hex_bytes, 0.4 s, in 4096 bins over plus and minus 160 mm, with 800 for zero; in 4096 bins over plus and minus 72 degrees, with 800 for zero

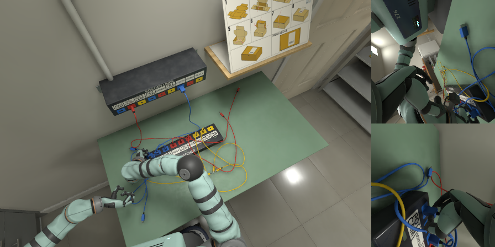R -216 938 309, 54 79 28, -54 7 84, 7, tips 13 26 90, 14 53 95, 5 39 52. L -274 836 122, 36 50 79, -91 0 41, 21, tips 13 -16 90, 14 -63 92, 6 -37 63. Base. Camera 1806, -3 88 47, 100 3 0

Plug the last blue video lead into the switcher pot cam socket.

7D880D7C17F780280DFFF800800800800800800800800800800800800800800800BC7800800800800800800800800800800800800
